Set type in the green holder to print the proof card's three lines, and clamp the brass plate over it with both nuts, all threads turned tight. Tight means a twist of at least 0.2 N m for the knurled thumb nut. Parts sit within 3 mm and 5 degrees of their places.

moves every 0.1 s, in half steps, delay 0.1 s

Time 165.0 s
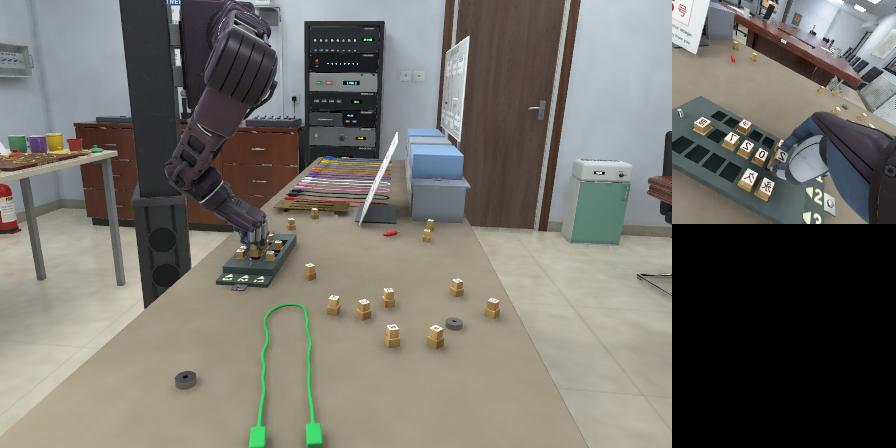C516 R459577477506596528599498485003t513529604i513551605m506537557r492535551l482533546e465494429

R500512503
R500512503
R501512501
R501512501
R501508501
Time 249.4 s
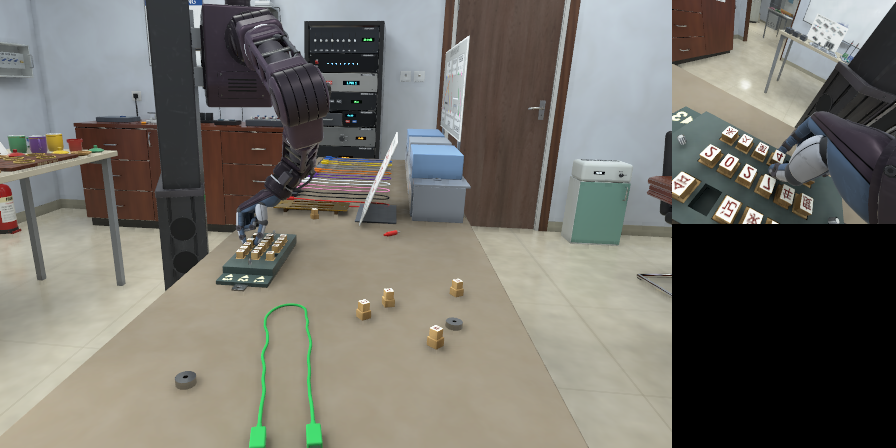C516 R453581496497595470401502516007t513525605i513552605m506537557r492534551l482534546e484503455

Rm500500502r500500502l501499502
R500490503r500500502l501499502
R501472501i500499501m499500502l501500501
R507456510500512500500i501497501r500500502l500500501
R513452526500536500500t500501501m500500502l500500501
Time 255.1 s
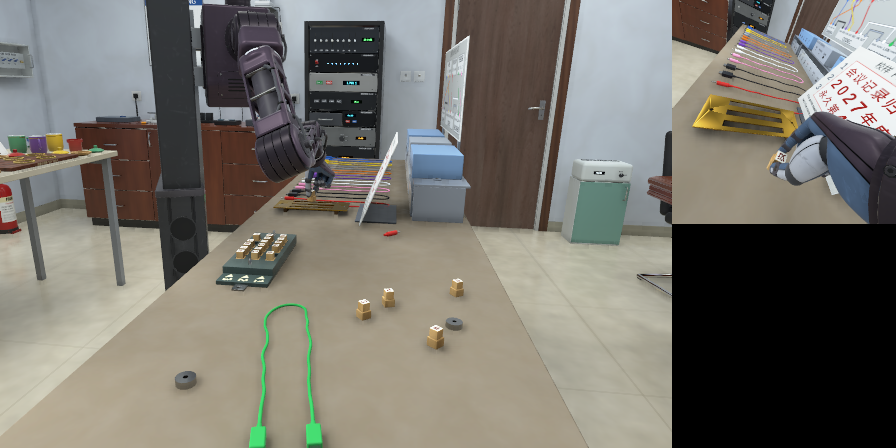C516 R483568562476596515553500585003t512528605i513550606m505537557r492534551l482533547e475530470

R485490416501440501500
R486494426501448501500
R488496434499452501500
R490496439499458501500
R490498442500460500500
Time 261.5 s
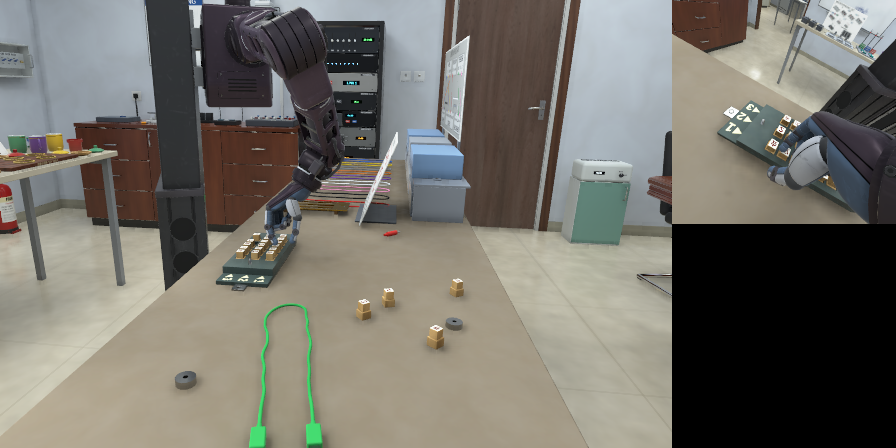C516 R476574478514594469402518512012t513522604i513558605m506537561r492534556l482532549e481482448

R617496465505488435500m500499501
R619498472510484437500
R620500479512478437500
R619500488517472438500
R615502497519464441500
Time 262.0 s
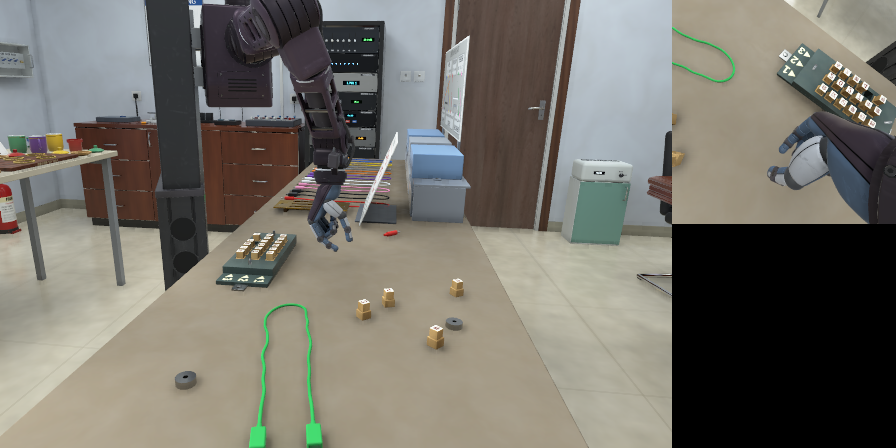C516 R505572471562576478423564506011t513522604i512556605m506536562r492534556l482532550e479472447

R603502511520454448500
R585502522522446456500
R561502531521440467500
R538502535518434478500
R511502536512430489500
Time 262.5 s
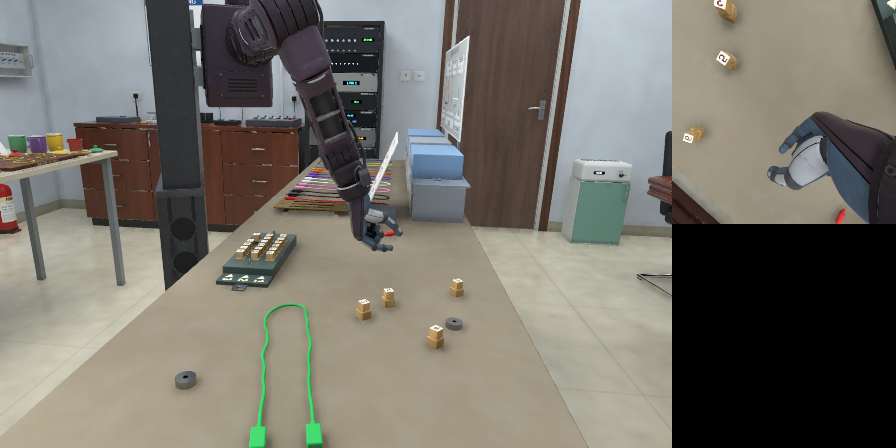C516 R529572474587545517455589497011t513522604i512556605m506536563r492534556l482532550e479473447

R490500534506424497500
R474500524498424504500
R467498511493434510500
R462498497484442515500
R454496480475440517500e532460514
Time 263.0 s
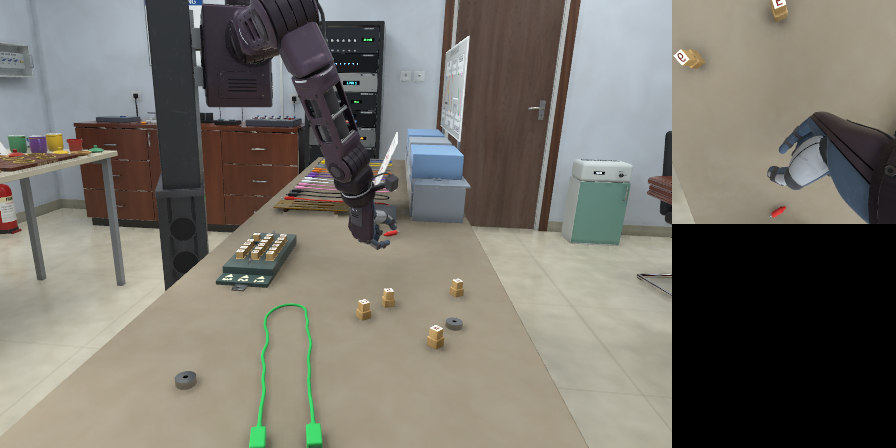C516 R526572481563543564464590476011t513522604i512556605m506536563r492534556l482532550e479472447

R449496465467436520500e540456520
R451496447460436521500e544452524
R459496435453442519500e548458529
R470496424450450516500e565460541
R482498427451456512500e570470547
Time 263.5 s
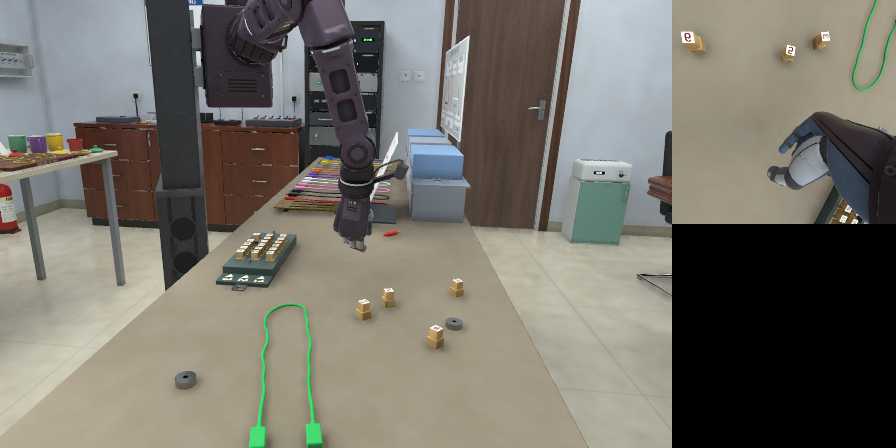C516 R513572472520569570472572437011t513522604i512556605m506536563r492534556l482532550e488461452

R494500435456462508500e551486535
R504500439459466503500e515500511
R513500434456468500500e495510494
R520502427451466497500e486522485
R536504424445464491500e481534479
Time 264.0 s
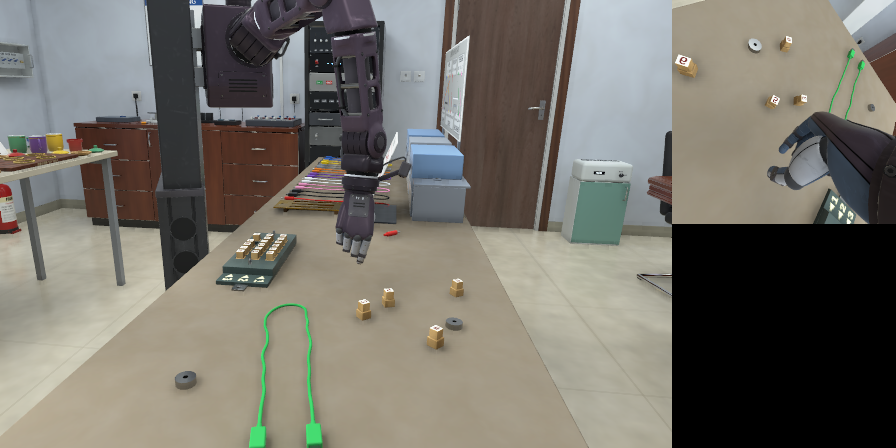C516 R511573454496591542493542410011t513522604i512556605m506536563r492534556l482532550e497458458

R547502430447464487500
R549498444451468485500
R538498462464476487500
R522506480479486492500
R507512493
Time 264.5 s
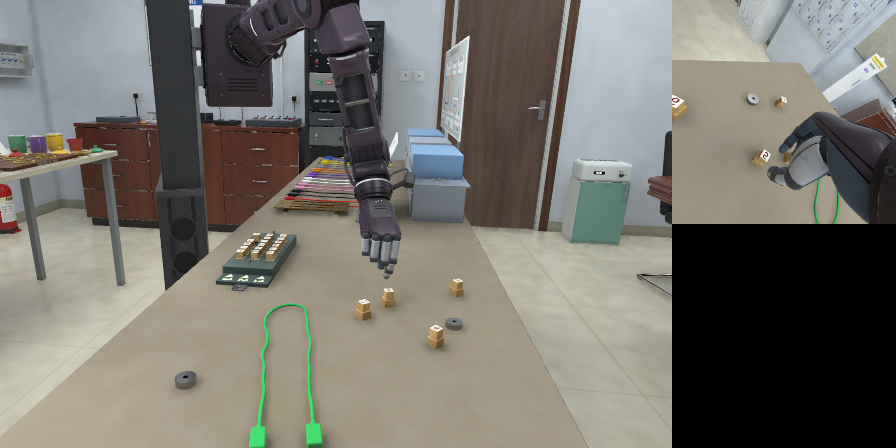C516 R521573438498600503520504402011t513522604i512556605m506536563r492534556l482532550e493466454

R500510500
hold
hold
hold
R500516503
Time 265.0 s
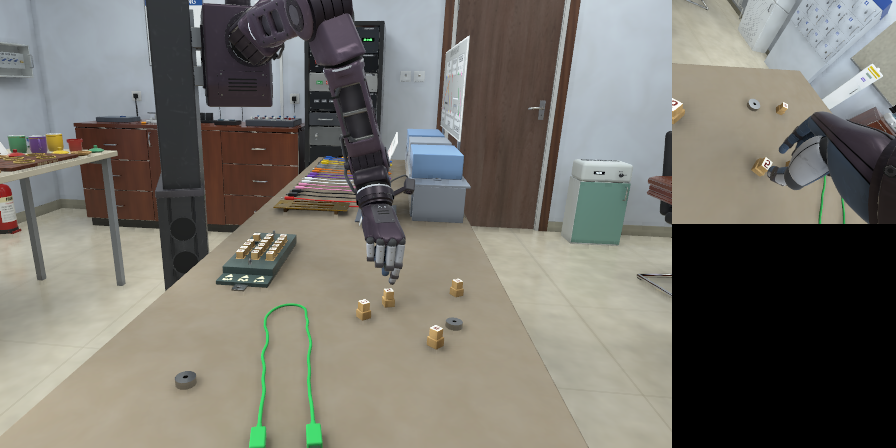C516 R522575436500600500523500403011t513522604i512556605m506536563r492534556l482532550e491469452

R500532503e447562475
R500540503e428582469
R499532501e430578477
R499524501e448560488
R499516501
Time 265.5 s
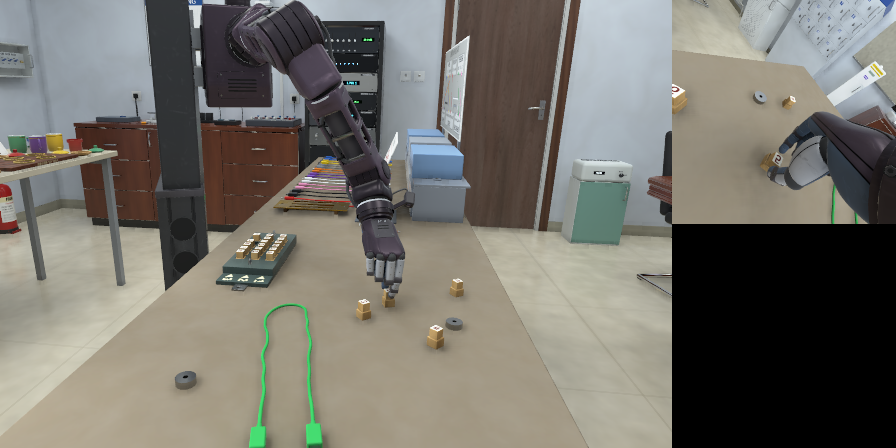C516 R522582436499600500522500403011t513522604i512556605m506536563r492534556l482532550e481482448

R500510503499502499500
hold
hold
hold
Rt500504500i501495500
hold
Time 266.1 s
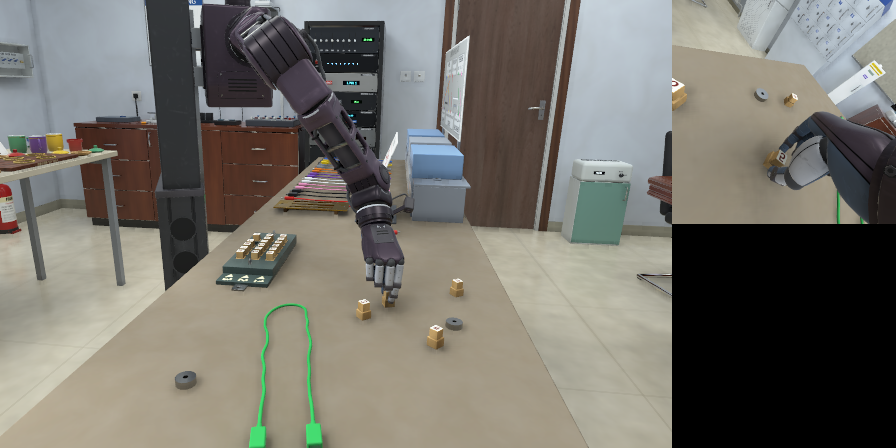C516 R522584436500600500522500402011t513522604i512556605m506536563r492534556l482532550e476487448

Rt500504500
Rt500504500i500495500
Rt500504500
Rt500501500i500499500
Rt500505498i501495498m500500499r500500499
Rm500500497r500500497l501501498
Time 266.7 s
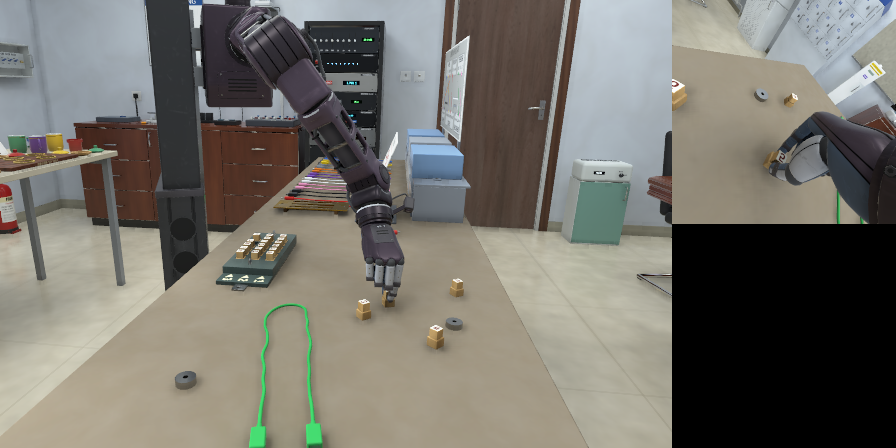C516 R522583436500600500522500402004t513527605i513551606m506536563r492534556l482532550e476487448

R499494501t500507498i501493498
R499486501i501494499m500500497
R501472501m500500497r500500498l500500498
R503454503t501506499e587404526
R494440511501510501500e593392539
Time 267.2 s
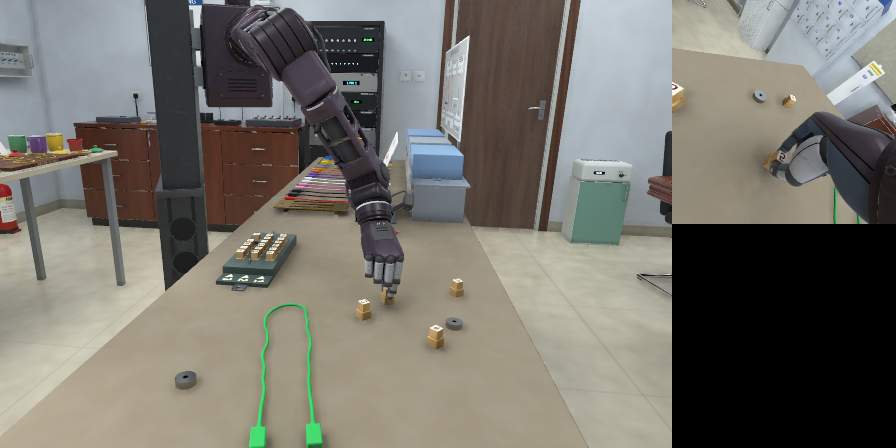C516 R522581436500600500522500402003t512528604i513550606m506536559r492534553l482533547e480482448

R479432525501528501500m500501499r500501498l500501499
R457442539500548500500
R435458557499560501500
R421474570499564501500
R413482580500566503500
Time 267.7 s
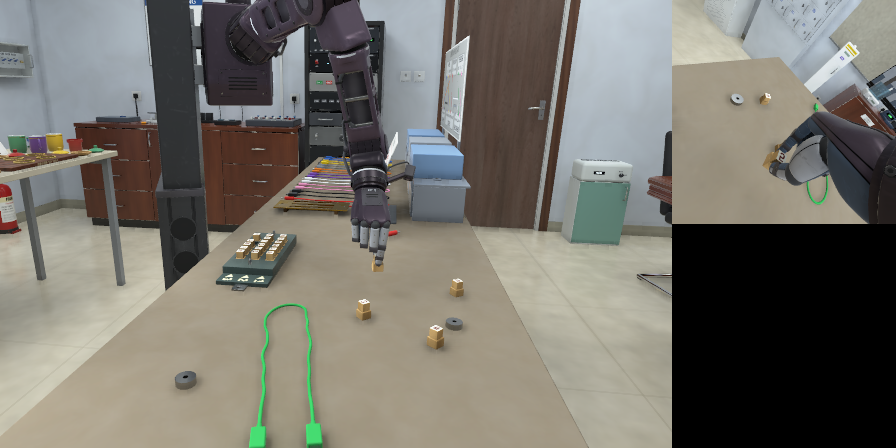C516 R516569443501600500496500400003t513527605i514550606m506537557r492535550l482534546e494463455

R413488583500564503500e493512495
R413492586500564503500e503514500
R412494587499564501500e508518503
R412496587500564500500e513516505
R410498586501564501500e495530494
